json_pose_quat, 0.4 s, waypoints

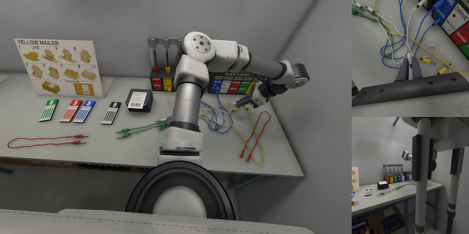R 685 -269 108, 20 45 -87, 91 -42 0, 10. Base. Head 4 54. Camera 243 5 585, 59 4 -81, 6 -100 0
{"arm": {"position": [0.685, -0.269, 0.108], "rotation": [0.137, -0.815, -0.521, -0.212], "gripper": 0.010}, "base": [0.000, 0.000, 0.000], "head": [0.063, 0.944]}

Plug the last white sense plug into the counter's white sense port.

{"arm": {"position": [0.761, -0.259, 0.107], "rotation": [0.043, -0.950, -0.181, -0.249], "gripper": 0.000}, "head": [0.060, 0.942]}
